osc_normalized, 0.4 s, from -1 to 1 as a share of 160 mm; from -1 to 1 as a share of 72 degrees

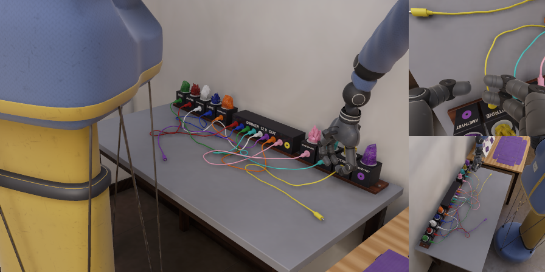R 435 -656 89, 12 10 -99, 75 65 15, 18, tips 0 -21 158, 15 20 160, -15 20 160. Base. Camera -837 -649 723, 86 30 -41, 34 -94 2

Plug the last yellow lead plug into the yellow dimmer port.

[-0.381, 0.028, 0.015, -0.023, 0.040, -0.460, 0.77, 0.000, 0.000, 0.000, 0.000, 0.000, 0.000, 0.000, 0.000, 0.000, 0.000, 0.000, 0.000]
